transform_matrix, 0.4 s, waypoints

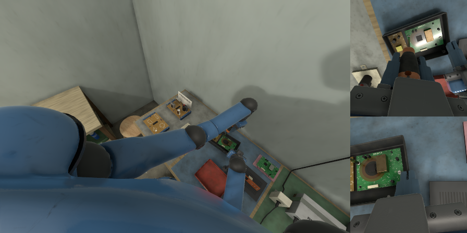R 447 -290 845, 62 -25 -74, -38 -92 -1, 2. L 549 -206 964, 0 0 -100, -80 -60 0, 33. Base. Camera 98 22 1622, 54 17 -83, 30 -95 0
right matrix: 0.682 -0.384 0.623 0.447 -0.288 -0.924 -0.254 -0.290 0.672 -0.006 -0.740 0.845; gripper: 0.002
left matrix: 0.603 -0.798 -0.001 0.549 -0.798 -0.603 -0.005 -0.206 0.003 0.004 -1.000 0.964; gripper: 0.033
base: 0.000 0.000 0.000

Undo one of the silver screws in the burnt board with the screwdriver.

right matrix: 0.689 -0.384 0.615 0.447 -0.287 -0.923 -0.256 -0.290 0.666 0.000 -0.746 0.846; gripper: 0.000
left matrix: 1.000 0.000 0.000 0.548 0.000 -1.000 -0.003 -0.207 0.000 0.003 -1.000 0.962; gripper: 0.023
